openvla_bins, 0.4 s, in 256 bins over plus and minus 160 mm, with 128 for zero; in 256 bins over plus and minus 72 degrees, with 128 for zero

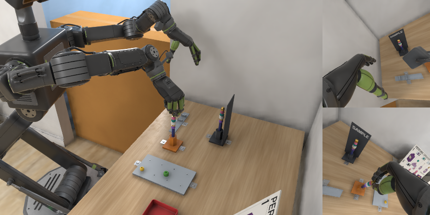R 45 15 1003, 1 83 56, 77 34 -53, 4, tips 14 37 124, 24 56 125, 6 56 125, -10 40 66, -21 39 60. L 88 -190 1126, 1 83 56, -99 -7 12, 96, tips 15 12 123, 21 -106 124, 4 -106 125, -13 -107 122, -28 -104 102. Base. Camera 1515, -1 -83 -56

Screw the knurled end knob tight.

128 127 130 129 198 174 5 129 129 129 128 127 129 128 127 128 128 128 128 128 128 128 128 128 129 128 128 128 255 128 128 128 128 128 128 128 128 128 128 128 128 128 128 128 128 128 128
